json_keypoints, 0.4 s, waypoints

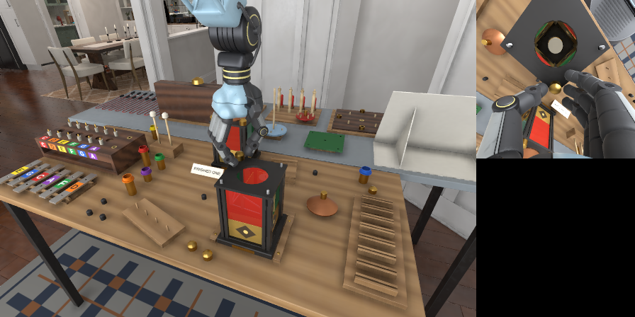R 643 -201 213, -1 1 -100, -59 81 1, 29, tips 0 -27 176, 30 25 178, 0 25 178, -30 25 178. Base. Camera 99 -362 541, 81 25 -53, 27 -96 -4
{"arm": {"points": [643.8, -202.2, 333.3, 657.3, -220.6, 213.0, 628.6, -181.0, 213.7], "thumb": [0.0, -26.9, 175.6], "index": [30.3, 25.0, 177.9], "middle": [0.0, 25.3, 178.4], "ring": [-30.3, 24.7, 178.1]}, "base": [0.0, 0.0, 0.000]}

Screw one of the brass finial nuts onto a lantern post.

{"arm": {"points": [643.9, -202.6, 333.5, 651.1, -212.2, 213.3, 635.2, -189.9, 213.7], "thumb": [0.0, -22.9, 175.6], "index": [30.3, 20.0, 177.9], "middle": [0.0, 19.3, 178.4], "ring": [-30.3, 19.7, 178.1]}, "base": [0.1, 0.0, 0.000]}
